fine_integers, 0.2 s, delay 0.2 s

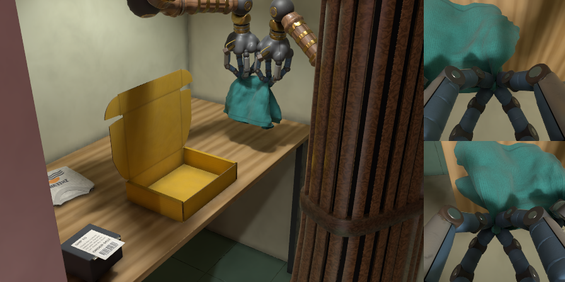R 527 -104 271, 27 -7 -96, 92 -29 27, 10, tips 0 -14 174, 15 -1 175, 0 15 175, -10 -1 172. L 632 -48 271, 14 -13 -98, 29 95 -9, 10, tips 0 15 175, 13 0 173, 1 -14 174, -12 0 173. Base. Camera -875 864 829, 80 -41 -43, -46 -89 -1
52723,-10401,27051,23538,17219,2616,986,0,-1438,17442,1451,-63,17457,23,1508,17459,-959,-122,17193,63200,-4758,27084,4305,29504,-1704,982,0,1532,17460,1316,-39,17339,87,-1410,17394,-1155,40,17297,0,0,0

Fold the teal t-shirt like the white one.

55226,-14955,25874,23137,16813,2164,0,0,136,16403,-1220,-40,15606,33,-1132,15633,1113,19,15750,65601,-9230,25835,4311,29145,-2582,0,0,-167,16361,-1117,15,15635,-15,1088,15685,1234,18,15591,4,-6,0
